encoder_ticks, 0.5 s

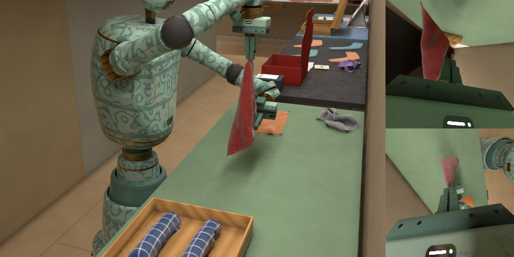R joints 126 27 -85 80 -125 143 102, 503 -144 1202, 1 0 -100, -99 17 -1, 2. L joints 67 16 -68 79 126 -48 -49, 524 -124 955, -2 -95 -30, 100 -2 0, 2. Torso joints 288. Base. Camera 805 -1503 1512, -32 87 -38, 94 34 0
3483,2351,1085,2958,628,3671,3209,2,2814,2226,1270,2944,3486,1503,1496,2,288,0,0,2048

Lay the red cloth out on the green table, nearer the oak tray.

3488,2342,1063,2943,647,3650,3100,2,2875,2303,1238,3007,3477,1454,1593,1,288,0,0,2048
